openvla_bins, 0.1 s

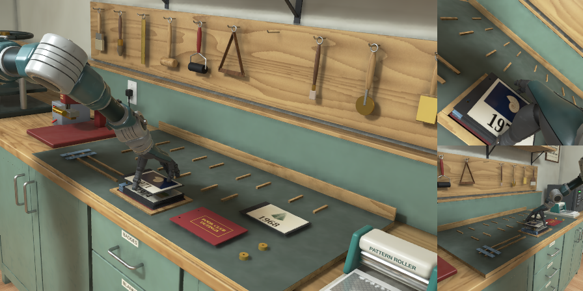R -199 105 1385, -11 93 35, 63 -21 75, 96, tips 17 -13 123, 24 127 113, 3 113 126, -15 127 113, -28 76 109. Base. Camera 612, 6 -95 -31

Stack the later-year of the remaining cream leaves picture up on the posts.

128 130 129 128 128 128 255 128 128 128 128 128 128 128 128 128 128 128 128 128 128 128 128 128 128
